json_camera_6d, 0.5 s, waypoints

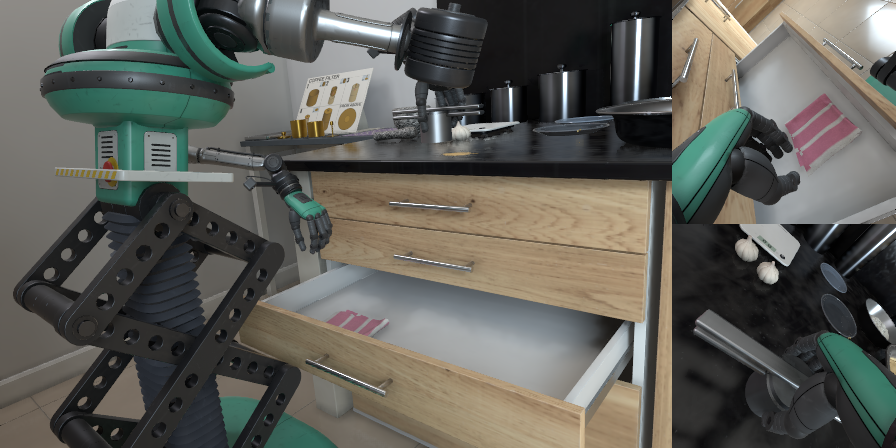R 220 -221 1087, 10 96 24, 73 -24 64, 60, tips 15 9 124, 21 84 125, 3 84 125, -12 77 121, -27 79 109. L -68 56 1207, 10 97 22, -72 -8 69, 24, tips 15 -27 124, 21 -66 125, 4 -67 125, -13 -67 121, -28 -69 109. Base. Camera 955, -11 -97 -24
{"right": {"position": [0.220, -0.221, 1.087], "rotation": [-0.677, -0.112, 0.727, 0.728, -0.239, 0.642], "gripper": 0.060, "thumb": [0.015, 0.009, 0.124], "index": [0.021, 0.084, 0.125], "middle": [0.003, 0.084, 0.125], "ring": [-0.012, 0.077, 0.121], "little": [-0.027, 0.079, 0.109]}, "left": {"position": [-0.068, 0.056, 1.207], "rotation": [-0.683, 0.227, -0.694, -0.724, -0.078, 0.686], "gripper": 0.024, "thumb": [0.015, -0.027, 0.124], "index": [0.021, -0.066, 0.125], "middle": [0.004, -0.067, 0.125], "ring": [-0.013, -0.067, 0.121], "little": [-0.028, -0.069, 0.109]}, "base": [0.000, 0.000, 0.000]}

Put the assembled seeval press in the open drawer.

{"right": {"position": [0.217, -0.171, 0.900], "rotation": [-0.726, -0.096, 0.681, 0.681, -0.241, 0.691], "gripper": 0.045, "thumb": [0.017, 0.043, 0.117], "index": [0.020, 0.062, 0.122], "middle": [0.004, 0.072, 0.123], "ring": [-0.012, 0.077, 0.121], "little": [-0.027, 0.079, 0.109]}, "left": {"position": [-0.068, 0.056, 1.207], "rotation": [-0.683, 0.228, -0.694, -0.723, -0.078, 0.686], "gripper": 0.024, "thumb": [0.015, -0.026, 0.124], "index": [0.021, -0.067, 0.126], "middle": [0.004, -0.066, 0.125], "ring": [-0.013, -0.066, 0.122], "little": [-0.028, -0.069, 0.109]}, "base": [0.000, 0.000, 0.000]}
